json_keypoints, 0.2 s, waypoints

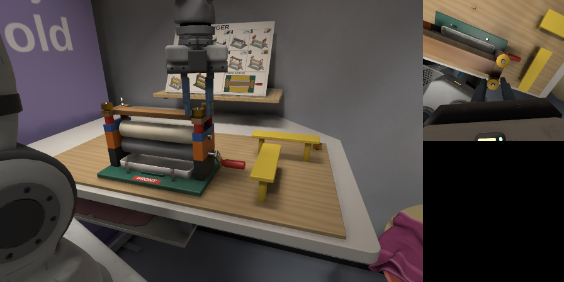R 397 36 181, -2 0 -100, 70 -72 -1, 31. Camera 41 -282 299, 73 58 -36, 62 -79 -2
{"arm": {"points": [399.5, 36.3, 301.4, 379.6, 54.0, 181.7, 415.0, 17.8, 181.2]}}

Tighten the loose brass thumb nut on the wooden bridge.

{"arm": {"points": [399.6, 35.9, 301.2, 373.0, 42.6, 181.6, 421.9, 29.3, 180.8]}}
